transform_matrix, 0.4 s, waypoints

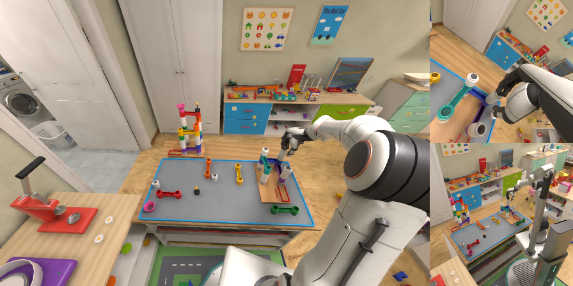R 721 -17 1030, 1 -1 -100, 96 28 1, 38, tips 22 37 176, 34 96 178, 9 96 177, -14 57 94, -30 56 84. Base. Camera 21 183 1634, 70 24 -68, 32 -95 0
matrix: -0.284 0.959 0.009 0.721 0.959 0.284 -0.008 -0.017 -0.010 0.006 -1.000 1.030; gripper: 0.038; thumb: 0.022 0.037 0.176; index: 0.034 0.096 0.178; middle: 0.009 0.096 0.177; ring: -0.014 0.057 0.094; little: -0.030 0.056 0.084
base: 0.000 0.000 0.000

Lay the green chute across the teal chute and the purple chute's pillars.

matrix: -0.276 0.961 -0.003 0.627 0.961 0.276 -0.003 -0.034 -0.002 -0.003 -1.000 1.009; gripper: 0.030; thumb: 0.022 0.044 0.175; index: 0.034 0.092 0.177; middle: 0.009 0.091 0.176; ring: -0.014 0.057 0.091; little: -0.029 0.056 0.082
